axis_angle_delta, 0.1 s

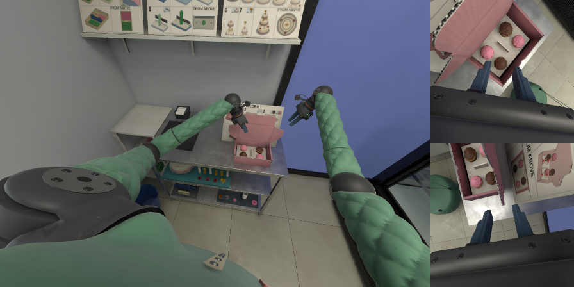R 998 -4 275, -15 40 -91, 94 35 -1, 35. L 824 233 249, 23 -35 -91, -66 -74 12, 38. Base. Head 30 46. Camera 139 44 840, 60 34 -72, 50 -87 0

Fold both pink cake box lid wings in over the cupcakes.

right position: 0.0 0.0 0.0
left position: 0.5 4.6 1.0; rotation: -0.42 -0.53 -0.73 9.6; gripper: 3.5
head: -0.1 0.1
